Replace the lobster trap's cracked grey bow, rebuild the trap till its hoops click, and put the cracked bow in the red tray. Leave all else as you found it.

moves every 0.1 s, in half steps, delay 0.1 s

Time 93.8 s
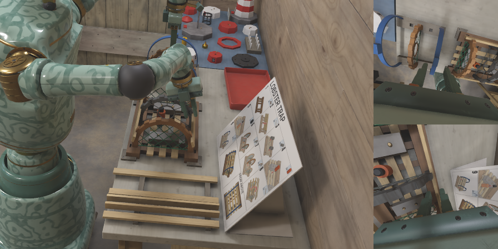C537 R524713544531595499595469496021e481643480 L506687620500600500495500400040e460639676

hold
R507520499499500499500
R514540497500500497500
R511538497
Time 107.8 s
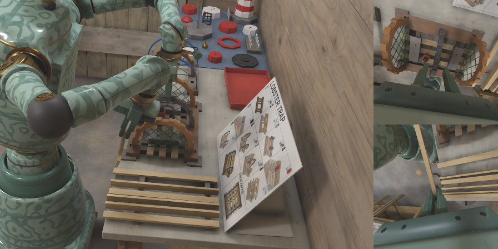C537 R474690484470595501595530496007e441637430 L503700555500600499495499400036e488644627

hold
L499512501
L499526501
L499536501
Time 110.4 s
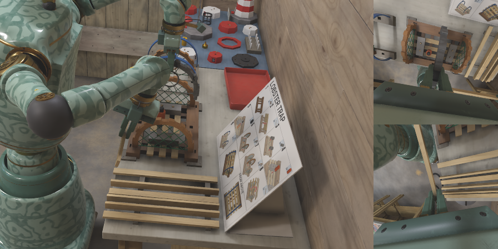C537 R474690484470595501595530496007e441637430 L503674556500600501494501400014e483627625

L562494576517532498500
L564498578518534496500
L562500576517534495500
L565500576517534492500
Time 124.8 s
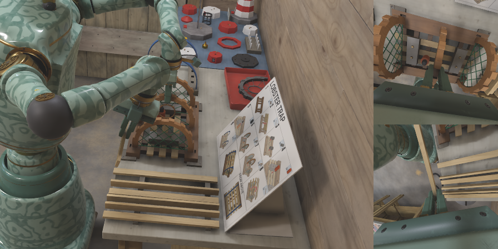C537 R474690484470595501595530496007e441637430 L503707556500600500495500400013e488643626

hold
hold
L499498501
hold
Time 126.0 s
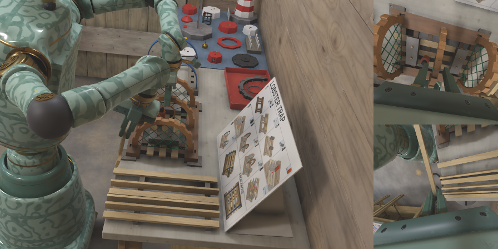C537 R474690484470595501595530496007e441637430 L503708556500600500495500400036e488644626

L500442500
L500416503
R498498510 L500410520
R499498537500500497500 L500430555
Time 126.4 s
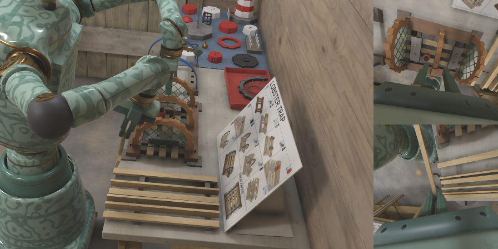C537 R474690484470595501595530496007e441637430 L503694556500600499495499400036e486637626

R500498566500500494500 L503458589
R502498595500500492500 L505482609
R499500609500502492500 L505496615
R499500615502502490500 L502502617
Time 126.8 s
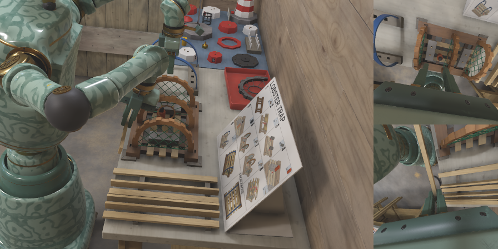C537 R474690499474597501596526496007e449635435 L504687574500600499495499400036e481631641

R499500615502500490500 L502502617
R499498617502500490500e568488582 L502502617
R499498617502500490500e563486592 L503502616
R501498616502500490500e558488597 L503502616
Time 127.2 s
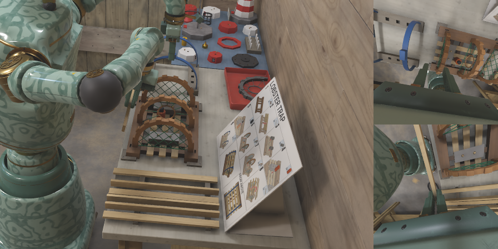C537 R474690523480598500598520495007e464633451 L505687598500600499495499400036e472633660

R499508609503500492500e549496594 L502502606
R500528595502500493500e542510584 L503502584
R500552569502502493500 L503502555
R501574535 L501502527
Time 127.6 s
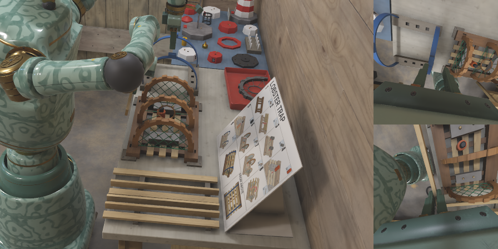C537 R474694544485599500599514496007e475632470 L505687618500600499495499400036e460635674

R500588508501500499500
R499592499
R501582499
R507560499
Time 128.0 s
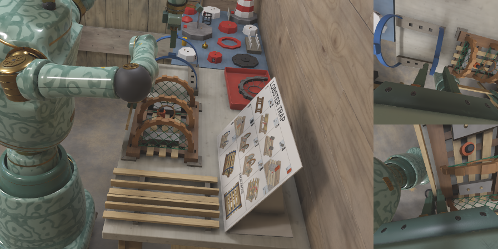C537 R474712546486599500599514495007e479642475 L506688620500600499495499400036e459636675

R510536499
R507516499
hold
hold
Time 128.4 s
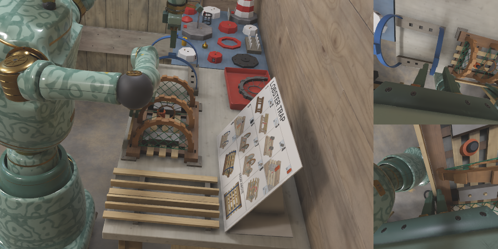C537 R476719546487599501599513495007e481647476 L506688620500600500495500400036e459636675

hold
R503500500
R507502499501500499500
R510504499
R510502499
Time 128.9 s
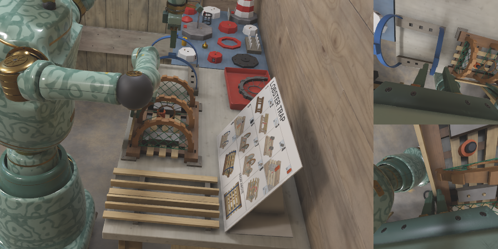C537 R477719546487599501599513495007e480648476 L506688620500600500495500400036e459636675

R510502502
R507504502
R503506500501500504500
R500506500500500511500
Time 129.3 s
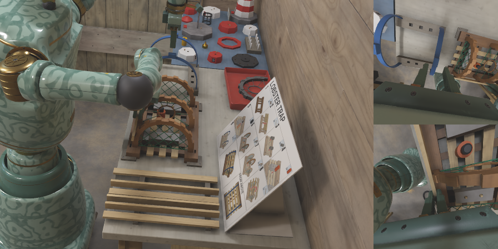C537 R479720546487599501599513495007e481648476 L506688620500600500495500400036e459636675

R501502499501500518500
R503500500501500521500
R503500500502500520500
R503500500501500513500
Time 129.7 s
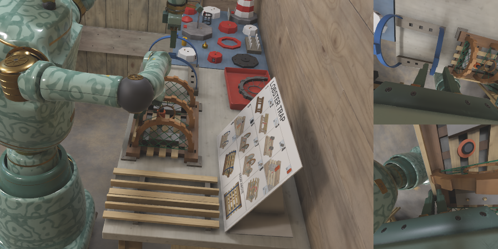C537 R480720546474597501596526496007e481650476 L506688620500600500495500400036e459636675

hold
hold
hold
R501500499501500499513
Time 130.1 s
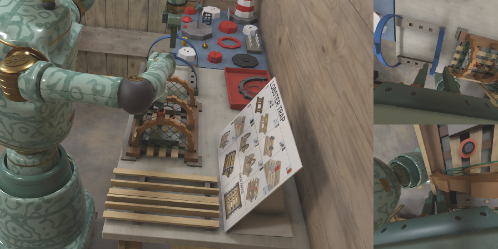C537 R480720546470595502595530496007e481652477 L505688620500600500495500400036e459636675

hold
R500498500
R499498501
R501486501
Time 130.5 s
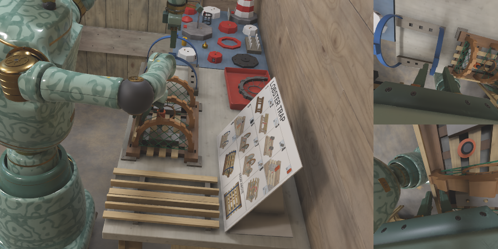C537 R480720546470595502595530496020e481652476 L506688620500600500495500400036e459636675

R507468499
R514440497
R516418499
R514406492499504499500
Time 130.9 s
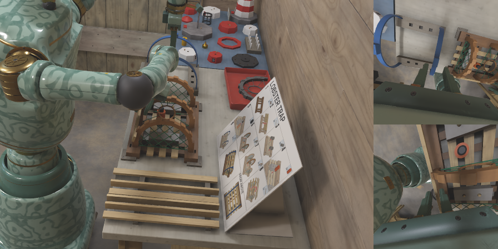C537 R482712546470595503595530496020e481648476 L506688620500600500495500400036e459636675

R515406480499512499500
R513428462497524497500
R511462448497532494500
R510490441499538493500
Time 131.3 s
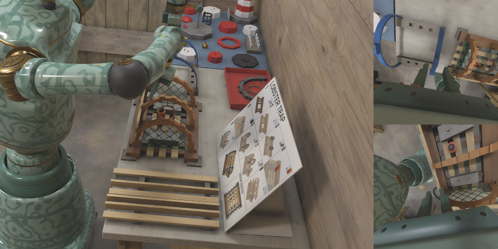C537 R485695541473596505595528484020e477637472 L506688620500600500495500400036e459636675

R508498439499538493500
R508500439497538494500
R508500439494538494500
R507502438494540494500
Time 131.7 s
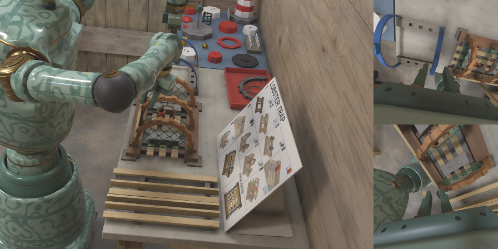C537 R487695528480597511588523458020e471638458 L506688620500600499495500400036e459636675

R507500438494540494500
R507500438494538494516
R508500439494538494500
R508500439494538494500
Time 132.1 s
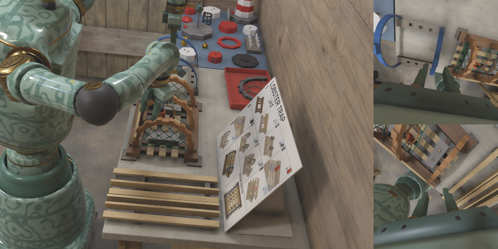C537 R489695515487598512573517434036e463638446 L506688620500600500495500400036e459636675

R508500437493538496500
R507502435493538496500
R507504438493538496500
R507508441493538496500
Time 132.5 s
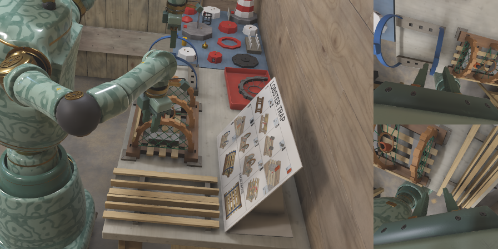C537 R491696502494599511553512416036e454640438 L506688620500600500495500400036e459636675

R507514444492538497500
R507520446492538497500
R507528449492538497500
R505536451492538500500
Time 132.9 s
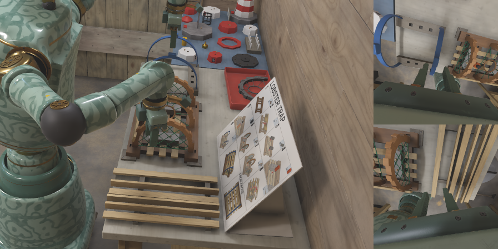C537 R493699490499600507528507404036e447642432 L506688620500600500495500400036e459636675

R507542455492538500500
R505542462493534498500
R503538472493528498500
R500526483496518499500
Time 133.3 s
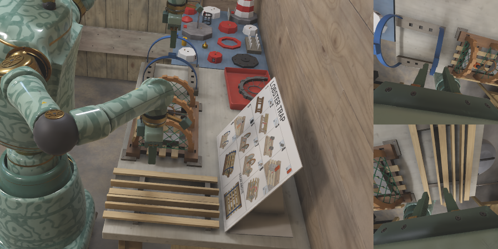C537 R494708481500600502502502400036e444647429 L506688620500600500495500400036e459636675

R500512494497508500500
R499502499
R500498500500500500500
hold
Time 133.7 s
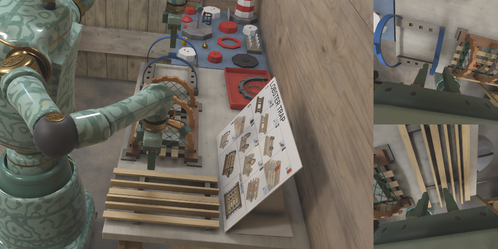C537 R494710480500600500496500400036e444648429 L506688620500600500495500400036e459636675

R500512500500500500482e499496499
R497538500
R499562501
R499578499501500499500
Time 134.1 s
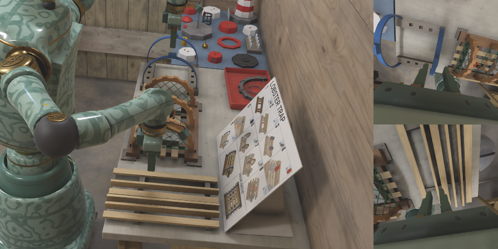C537 R494715480500600500496500400018e444648429 L505688620500600500495500400036e459635675

R499576499
R499562499
R499544501
R500528500
